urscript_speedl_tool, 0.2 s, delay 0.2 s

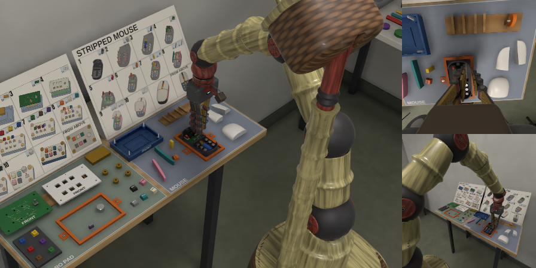R 71 1284 1465, 1 100 1, 72 -1 70, 15. Base. Camera 1327, 4 67 74, 100 -6 0

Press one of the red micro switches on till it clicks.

speedl(in_tool([0.003, 0.001, 0.015, 0.00, 0.00, 0.00]), a=5)
rq_move(225)
set_base([0.000, 0.000, 0.00])
